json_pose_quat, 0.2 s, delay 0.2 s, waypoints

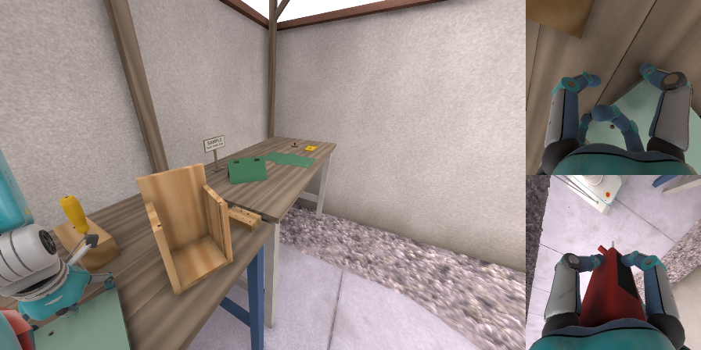R 328 -190 1171, -1 2 -100, 99 -17 -1, 34, tips 0 -25 122, 22 0 122, 0 23 122, -25 0 122. L 108 502 865, 7 31 -95, 98 -20 1, 104, tips 0 53 123, 32 0 123, 0 -64 122, 17 0 79. Base. Head 35 25. Camera 151 53 1270, 74 52 -42, 57 -82 0
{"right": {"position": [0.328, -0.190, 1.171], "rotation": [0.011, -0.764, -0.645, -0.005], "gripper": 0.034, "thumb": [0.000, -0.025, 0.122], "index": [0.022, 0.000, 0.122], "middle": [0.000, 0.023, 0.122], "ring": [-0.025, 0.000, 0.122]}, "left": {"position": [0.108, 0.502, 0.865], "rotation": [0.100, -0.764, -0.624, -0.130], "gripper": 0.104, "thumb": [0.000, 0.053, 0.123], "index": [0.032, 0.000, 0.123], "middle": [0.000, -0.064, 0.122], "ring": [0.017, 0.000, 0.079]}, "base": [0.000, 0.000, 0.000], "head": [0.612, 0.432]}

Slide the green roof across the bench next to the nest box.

{"right": {"position": [0.328, -0.190, 1.172], "rotation": [0.011, -0.762, -0.648, -0.003], "gripper": 0.020, "thumb": [0.000, 0.015, 0.091], "index": [-0.025, 0.000, 0.073], "middle": [0.001, -0.025, 0.072], "ring": [0.024, 0.000, 0.072]}, "left": {"position": [0.123, 0.464, 0.865], "rotation": [0.099, -0.807, -0.565, -0.140], "gripper": 0.117, "thumb": [0.000, 0.070, 0.122], "middle": [0.000, -0.061, 0.124]}, "base": [0.000, 0.000, 0.001], "head": [0.612, 0.434]}
